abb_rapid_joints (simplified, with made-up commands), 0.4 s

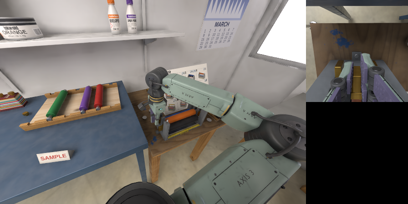R joints 86 105 -74 123 -68 95 -57, 577 -132 934, 0 0 -100, 99 13 0, 10. Torso joints 616. Base. Head -15 39. Camera 238 -23 1356, 74 -21 -64, -27 -96 0
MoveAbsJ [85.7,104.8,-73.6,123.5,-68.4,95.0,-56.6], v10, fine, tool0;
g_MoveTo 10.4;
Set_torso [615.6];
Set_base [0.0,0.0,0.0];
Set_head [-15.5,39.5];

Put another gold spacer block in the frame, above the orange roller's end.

MoveAbsJ [85.7,104.8,-73.5,123.5,-68.3,95.1,-56.6], v10, fine, tool0;
g_MoveTo 25.6;
Set_base [0.0,0.1,0.0];
